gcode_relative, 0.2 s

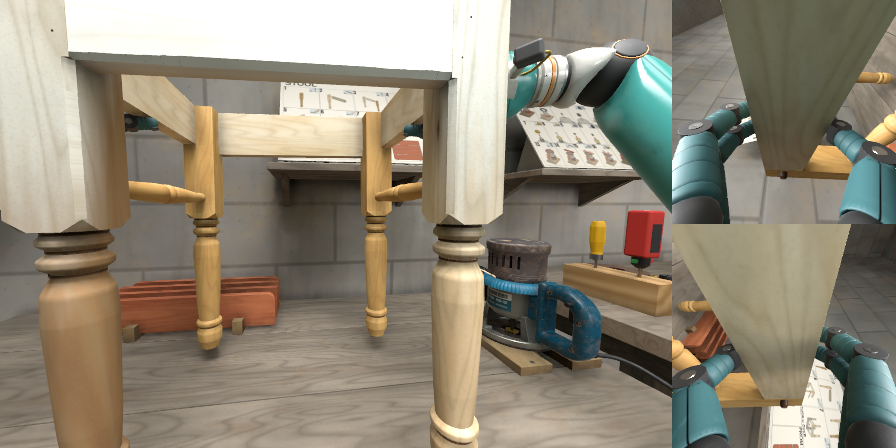R 548 -188 1157, 38 93 -2, 1 2 100, 63, tips 0 -46 145, 12 33 146, -12 34 146. L 563 182 1153, 36 -93 0, -2 -1 -100, 64, tips 0 47 145, 12 -34 146, -12 -34 146. Base. Head -9 4. Camera 191 -15 999, 98 -16 -8, -16 -99 0

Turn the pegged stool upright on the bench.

T1 G91 G1 X0.0 Y0.0 Z0.0 A0.0 B0.0 C0.0 S47.6
T2 G91 G1 X0.0 Y0.0 Z0.0 A0.0 B0.0 C0.0 S48.6
M100 (base) -0.3 -4.5 0.0
